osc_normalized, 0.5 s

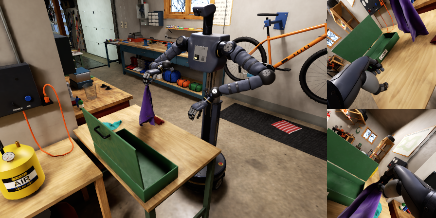R 545 -138 420, 56 -4 -83, 83 -6 56, 0, tips 16 47 121, 19 60 126, 4 56 125, -13 52 122, -27 54 109. L 422 213 237, 11 -10 -99, -88 46 -14, 36, tips 14 -21 125, 21 -72 125, 4 -73 125, -13 -73 121, -27 -75 109. Base. Camera 1371 953 926, -59 -66 -46, -74 68 -2

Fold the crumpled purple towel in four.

[-0.020, 0.200, 0.020, -0.008, -0.042, 0.135, 1.00, 0.000, 0.000, 0.000, 0.000, 0.000, 0.000, 0.000, 0.000, 0.000, 0.000, 0.000, 0.000, 0.000, 0.000, 0.000, 0.000, 0.000, 0.000, 0.000, 0.000, 0.000, 0.24, 0.000, 0.000, 0.000, 0.000, 0.000, 0.000, 0.000, 0.000, 0.000, 0.000, 0.000, 0.000, 0.000, 0.000, 0.000, 0.000, 0.000, 0.000]
